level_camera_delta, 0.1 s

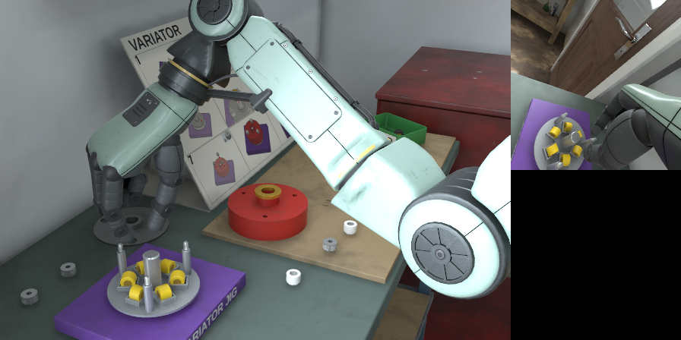R -138 366 615, -7 99 10, -83 0 -56, 7, tips 19 38 149, 21 75 150, 8 52 87, -13 49 79. Camera 1278, 0 43 90, 100 0 0

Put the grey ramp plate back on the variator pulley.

R500494500500500500499t500500500i500500500m500500501r500500501
